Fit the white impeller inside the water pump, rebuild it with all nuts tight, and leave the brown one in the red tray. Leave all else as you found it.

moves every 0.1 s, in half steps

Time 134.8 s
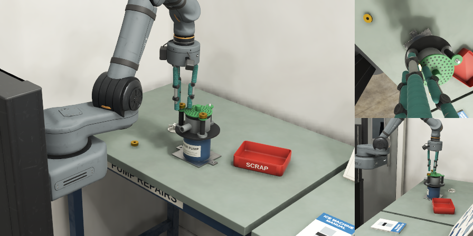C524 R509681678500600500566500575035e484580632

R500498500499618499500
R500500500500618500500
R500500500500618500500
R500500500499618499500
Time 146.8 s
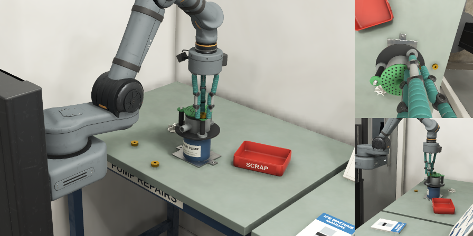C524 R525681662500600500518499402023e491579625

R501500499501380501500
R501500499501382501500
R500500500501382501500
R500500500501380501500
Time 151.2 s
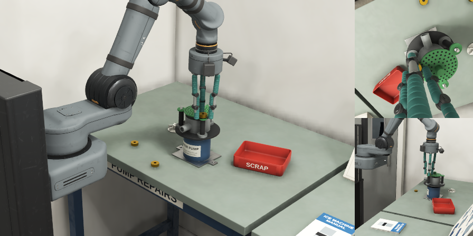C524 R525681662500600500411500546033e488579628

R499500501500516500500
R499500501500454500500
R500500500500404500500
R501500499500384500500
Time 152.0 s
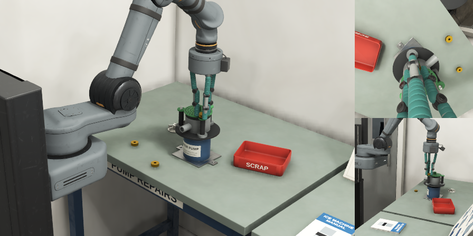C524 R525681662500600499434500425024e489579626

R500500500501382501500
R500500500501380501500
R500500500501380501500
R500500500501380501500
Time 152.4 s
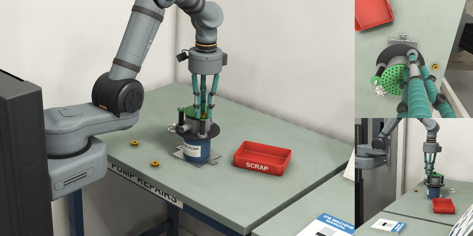C524 R525681662501600499518499402024e491579624

R500500500501380501500
R499500499501380501500
R499500499500382503500
R499500499500382503500
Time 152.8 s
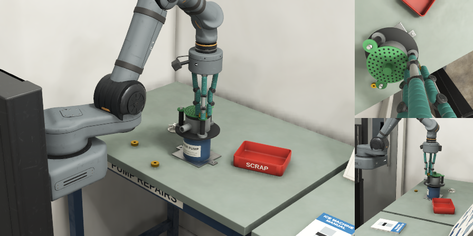C524 R526681662501600500588499453023e492580623

R499500499500382503500
R499500499501382501500
R499500499500382500500
R499500499500382500500
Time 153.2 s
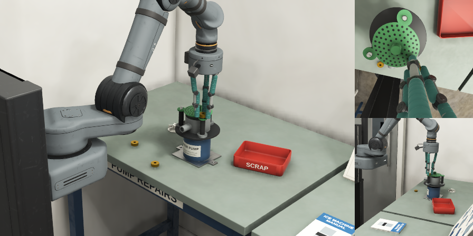C524 R525681663500600500592500540024e493581621

R500500497500382500500
R500500497500380500500
R500500497501382501500
R500500497501382501500
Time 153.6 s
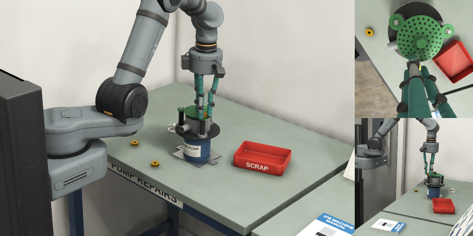C524 R525681663500600500526500597024e494581620

R500500497500390500500
R500500497500432500500
R500500497500476500500
hold
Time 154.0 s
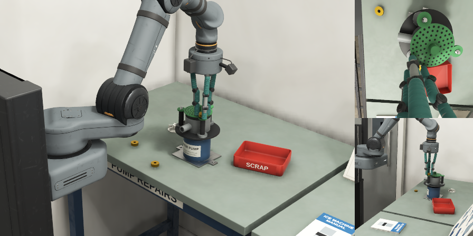C524 R525681662500600500484500599024e494582620

hold
R500500497500502500510
R500500497500510500500
R501500499500552500500
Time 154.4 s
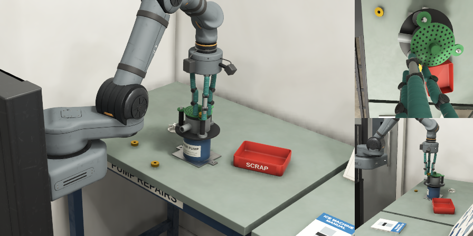C524 R525681662500600500492500600034e494582620

R503500500500596500500
R501500501499614499500
R499500501497618500500e500500503
R499500501500618500500
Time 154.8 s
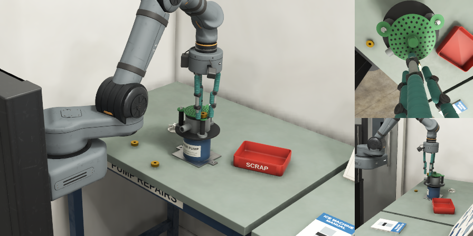C524 R525681662500600500570500572034e494581620

R501500499500620500500
R501500499500620500500
R499500501500618500500
R499500501500620500500
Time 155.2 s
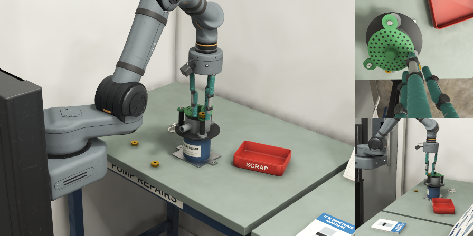C524 R525681662500600500600500490034e493580621

R500500500499620499500
R500500500497620500500
R500500500499620501500
R500500500500620500500
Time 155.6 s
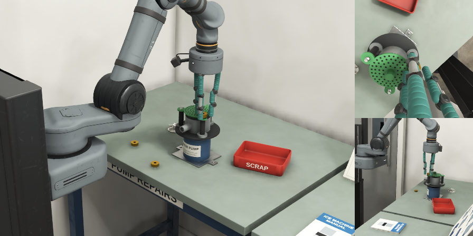C524 R525681662500600500554500416034e492580623

R500500500499618499500
R500500500499618499500
R500500500499618499500
R500500500500618500500
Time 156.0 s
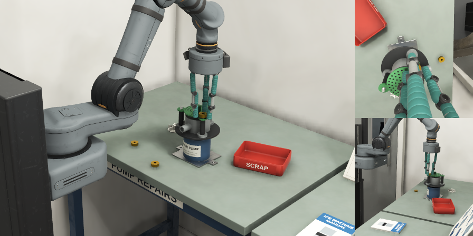C524 R525681662500600500467500405034e491579625

R500500500500618500500
R500500500499618499500
R500500500499620499500
R499500501499618499500
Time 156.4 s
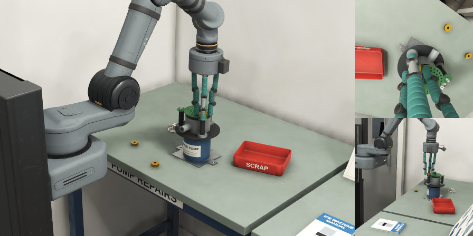C524 R525681662500600500406500466034e489578627

R500500500499620499500e495500506
R500500500499618499500
R500500500500610500482
R500500500500570500500
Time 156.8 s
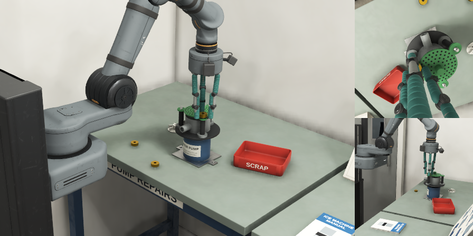C524 R525681662500600500412500547031e487578628

R500500500500516500500
R500498500500452500500
R500498500500404500500
R500498500500384500500
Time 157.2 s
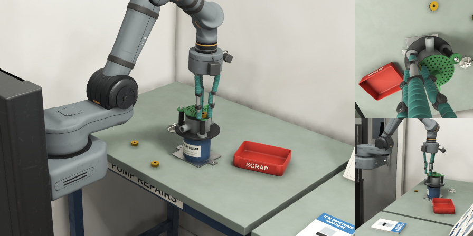C524 R525681662500600500400500505024e488578628

R500498500500382500500
R500498500500380500500
R500498500501380501490
R500498500501382501500
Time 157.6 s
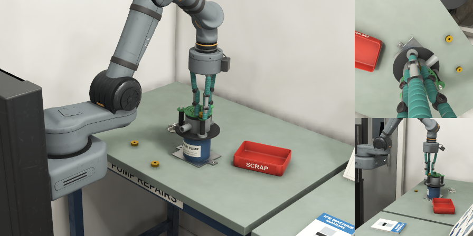C524 R525681662500600500434500425023e490579626

R500498500501382501500
R499498499501380501500
R499498499501382501500
R499498499501380501500
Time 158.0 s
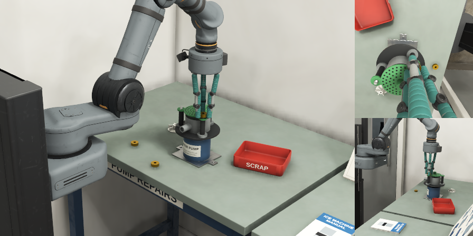C524 R525681662501600500517499402023e491579624

R499498499501380501500
R499498499501380501500
R499498499500382503500
R499498499500382503500
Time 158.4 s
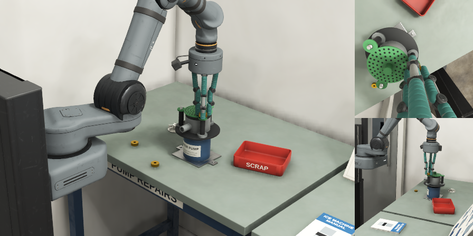C524 R525681662501600500588499452023e492580623

R500498497501382501500
R500498497500380500500
R500498497500382500500
R500498497500380500500
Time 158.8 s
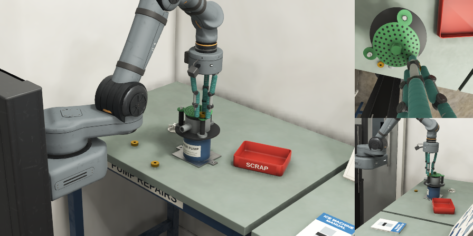C524 R525681663500600500592500540023e493580621

R500498497500382500500
R500498497500382500500
R500498497501380501500
R500498497501380501500
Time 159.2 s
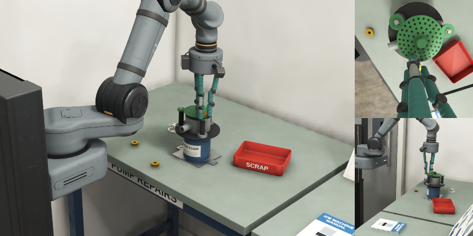C524 R525681662500600500526500596023e494581620

R500500497500390500500
R501500499500430500500
R501500499500476500500
hold
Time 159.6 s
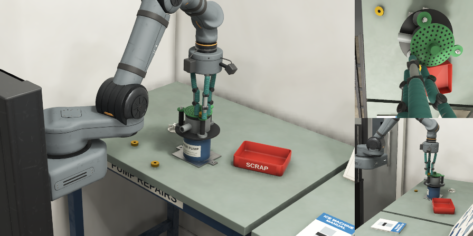C524 R525681662500600500484500599023e494582620

hold
R501500499500500500511
R501500499500508500500
R501500499500550500500
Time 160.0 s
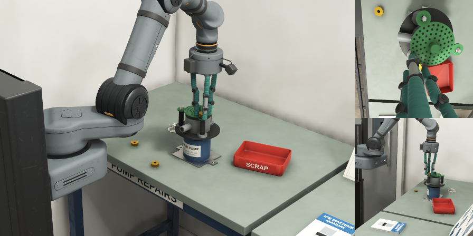C524 R526681662500600500491500600033e494582620

R499500501500596500500
R499500501500616500500e500502500
R499500501497618500500
R500498497497620500500
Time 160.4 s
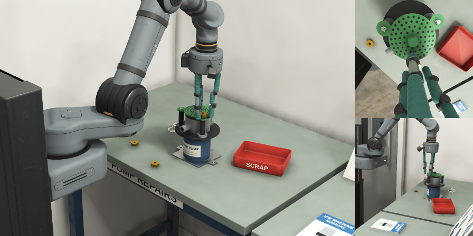C524 R525681662500600500570500572035e494582620

R500500500500620500500
R499500501500618500500
R500500500500620500500
R500500500499620499500
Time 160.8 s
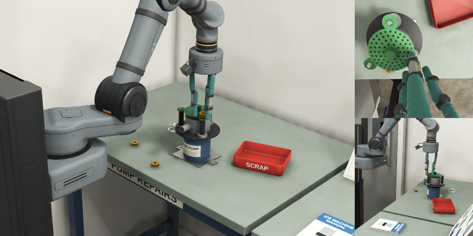C524 R525681662500600500599500490035e493581621

R500500500499620499500
R499500501500620500500
R500500500500618500500
R501500499499618499500
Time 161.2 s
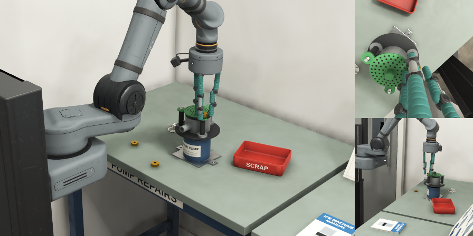C524 R525681662500600500554500416035e492580623

R500500500499618499500
R499500501500618500500
R500500500500620500500
R500500500500620500500
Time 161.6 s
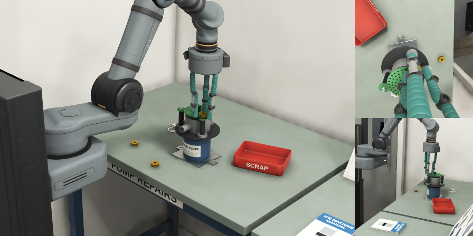C524 R525681662500600500467500405035e490579624

R500500500499618499500e497498506
R500500500499618499500
R500500500500618500500
R500500500500620500500
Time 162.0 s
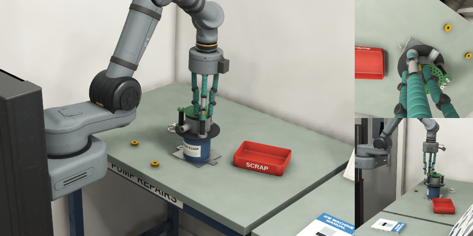C524 R525681662500600500406500466035e489578626

R499498501499610501482
R500498500499570499500
R500500500499516499500
R500500500500452500500
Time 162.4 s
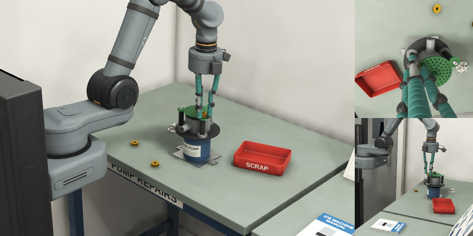C524 R525681662500600500400500501024e488578627

R501500499500404500500
R501500499500384500500
R501500499500380500500
R501500499501382501490
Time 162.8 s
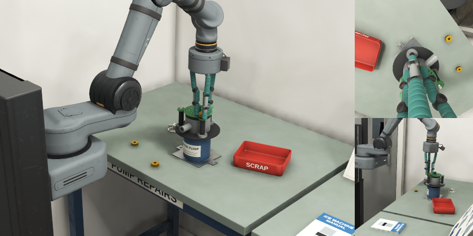C524 R525681662500600500434500425024e489579626

R501500499501382501500
R500500500501382501500
R500500500501380501500
R500500500501380501500
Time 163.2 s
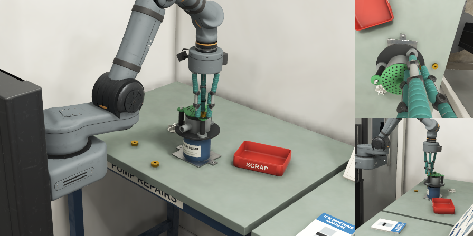C524 R525681662500600500518500402023e491579624

R500500500501380501500
R500500500501380501500
R500500500501380501500
R499500499501380501500
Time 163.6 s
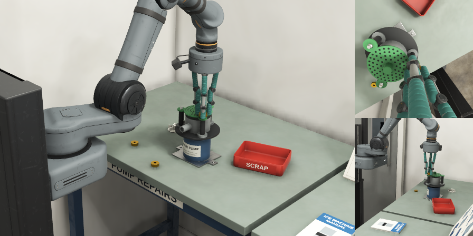C524 R525681662500600500589500453023e492580622

R499500499501382501500
R499500499501384501500
R499500499501382501500
R499500499501380501500
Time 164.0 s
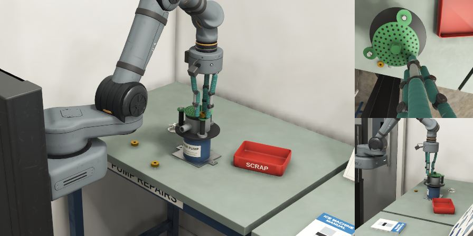C524 R526680662500600500592500540023e493580621

R499500499500380500500
R499500499500382500500
R499500499501382501500
R499500499501380501500
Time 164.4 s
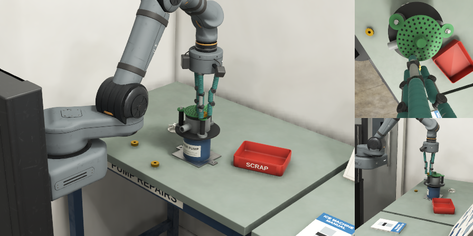C524 R525680663500600500526500597023e494581620

R500500497501390501500
R500500497500430500500
hold
hold
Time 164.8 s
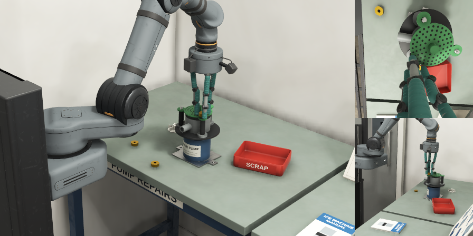C524 R525680663500600500484500599023e494581620

R500500497500500500500
hold
hold
R500500497499502501511
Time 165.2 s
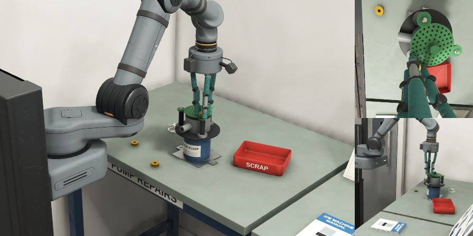C524 R525680663500600500484500599023e494581619

R500500497499510501500
R500500497500552500500
R501500499500596500500
R501500501500616500500e500502500
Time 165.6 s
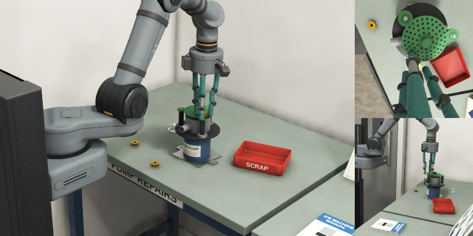C524 R525680662500600500532500595035e494581620

R500502503499618499500
R500500500499618499500
R500498500500618500500
R500500500500620500500
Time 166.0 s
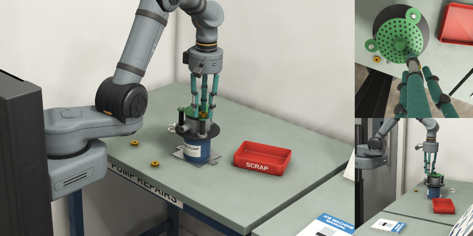C524 R525680662500600500594500534035e493581620

R500500500500618500500
R500500500499618501500
R500500500499620501500
R500500500499618499500
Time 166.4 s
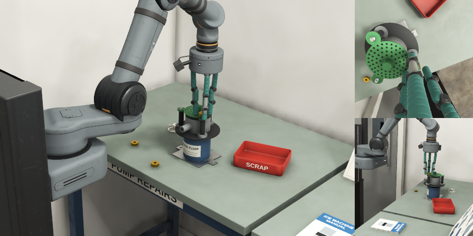C524 R525680662500600500585500447035e493580622

R500500500499620499500
R500500500499618499500
R500500500500620500500
R500500500500618500500e499498501
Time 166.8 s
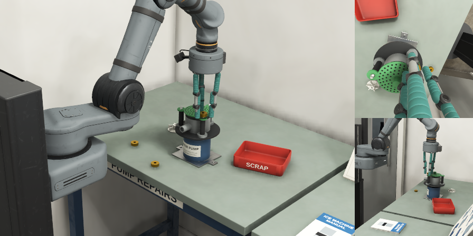C524 R525680662500600500512500401035e491579623

R500500500499618499500
R500500500499620499500
R499500501500618500500
R499500501500618500500
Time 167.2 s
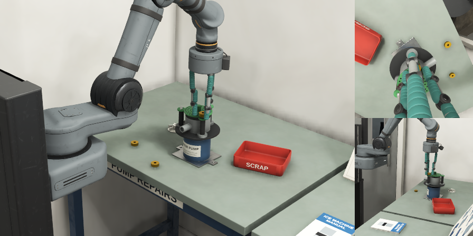C524 R525681662500600500430500429035e490579625

R500500500499620499500
R500500500499620499500
R500500500500610500482
R500500500500568500500
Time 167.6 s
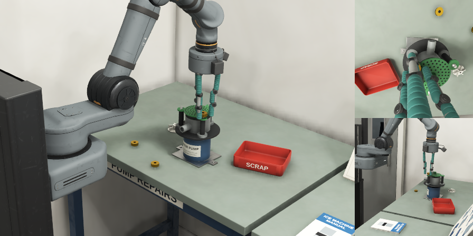C524 R525681662500600500400500503032e488578627

R500500500500516500500
R500500500500452500500
R500500497500404500500
R500500497500384500500
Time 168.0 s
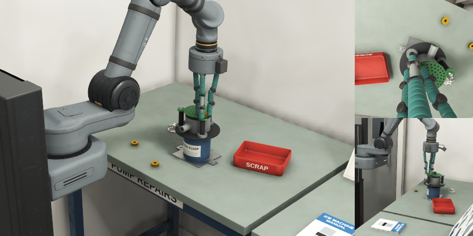C524 R525680662500600500408500461024e488578626

R500500497500380500500
R500500497500380500490
R501500499500380500500
R501500499500382500500
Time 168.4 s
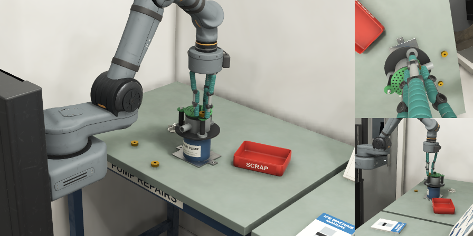C524 R525680662500600500473500404023e490579625

R501500499501380501500
R501500499501380501500
R501500499501380501500
R501500499501380501500
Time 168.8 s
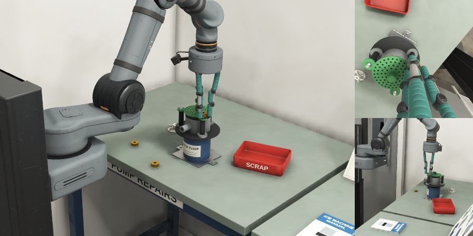C524 R525680662500600500559499419023e491580623

R501500499501382501500
R500500500501382501500
R500500500501382501500
R500500500501382501500
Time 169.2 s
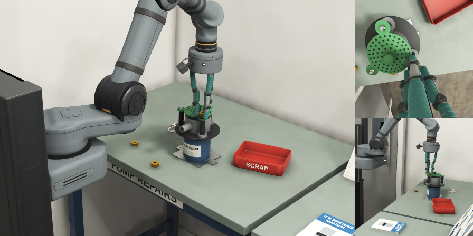C524 R525680662500600500600500496023e492580622

R500500500501382501500
R500500500501380501500
R500500500501380501500
R499500499501382501500
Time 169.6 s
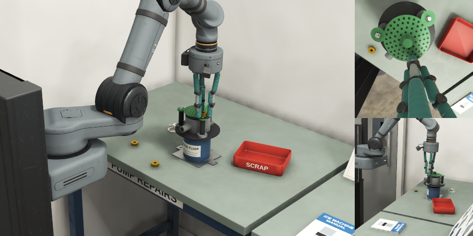C524 R526680662500600500566500575023e493581621

R499498499501380501500
R499496499500380500500
R499492499500390500500
R499494499500430500500
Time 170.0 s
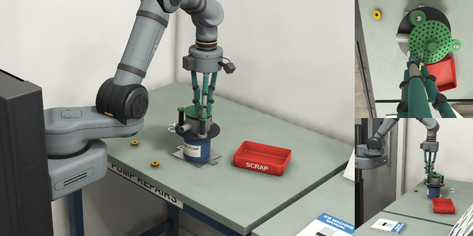C524 R525679662500600500489500599023e494581619

R500498500
R501500501500496500500
hold
R500500500
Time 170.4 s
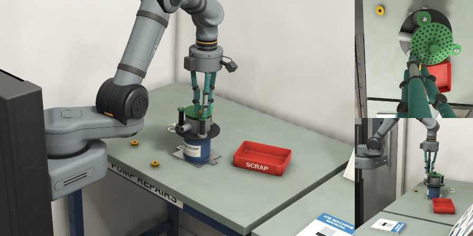C524 R525679662500600500484500599023e494581619

R500496500
R500474500
R497454497
R484466482
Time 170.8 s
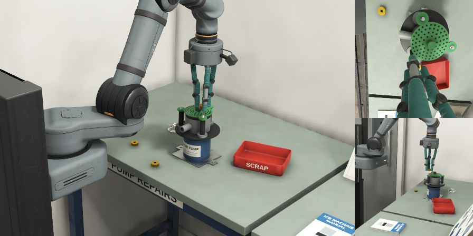C524 R525673662501600500484500599023e492580618

R469496463
R455532445
R446562434
R446584437e495500471
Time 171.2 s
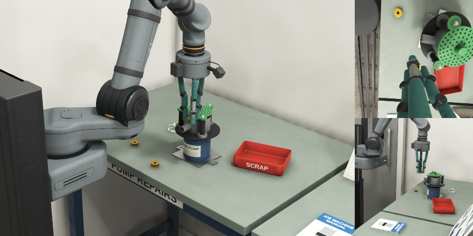C524 R515682650501600500484500599023e488576610

R454596447
R466608458
R475614469
R485608481
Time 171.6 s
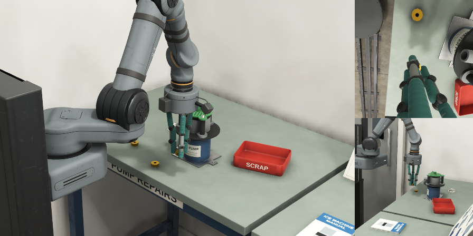C524 R507706641500600499484501599023e491581614

R494598489
R498580496
R500560500
R501532501
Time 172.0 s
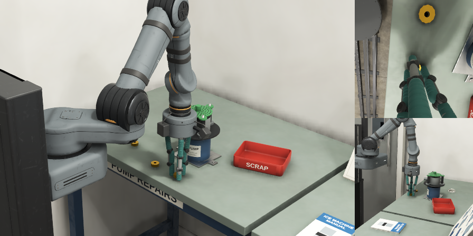C524 R507722640500600500484500599024e498592624

R500508500
hold
hold
R500502500500500500513
